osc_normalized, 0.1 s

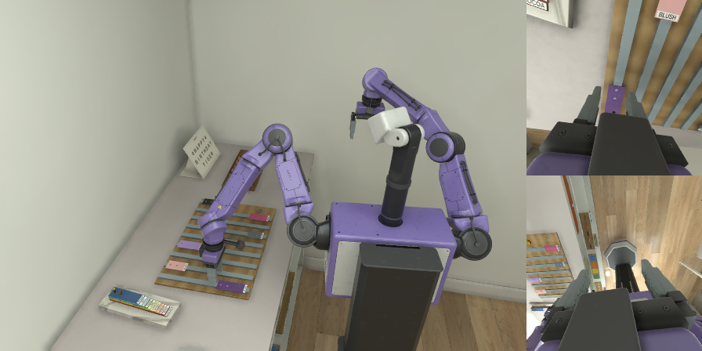R 489 29 1268, 0 0 -100, 0 -100 0, 94. L 76 529 926, 0 1 -100, 99 -12 0, 47. Base. Camera -972 280 1998, 84 7 -54, 9 -100 1

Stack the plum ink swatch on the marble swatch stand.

[0.000, 0.000, 0.000, 0.000, 0.000, 0.000, -1.00, 0.000, -0.019, -0.037, 0.000, 0.000, 0.000, 0.00, 0.000, 0.000, 0.000]
